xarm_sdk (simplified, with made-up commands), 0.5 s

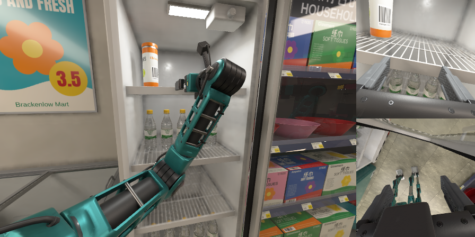R 483 -226 445, 0 0 -100, 0 -100 0, 94. L 523 276 643, 66 75 0, 75 -66 0, 94. Camera 116 53 600, 81 56 -17, 57 -82 0
right.set_servo_cartesian([483.0, -225.7, 445.2, -180.0, 0.0, 0.0])
right.set_gripper_position(850)
left.set_servo_cartesian([523.4, 275.6, 642.8, -56.9, -89.7, -74.4])
left.set_gripper_position(850)

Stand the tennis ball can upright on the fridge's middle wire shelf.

right.set_servo_cartesian([483.1, -225.6, 445.3, -180.0, 0.0, 0.0])
left.set_servo_cartesian([517.4, 350.2, 714.7, 2.2, -89.0, -127.6])
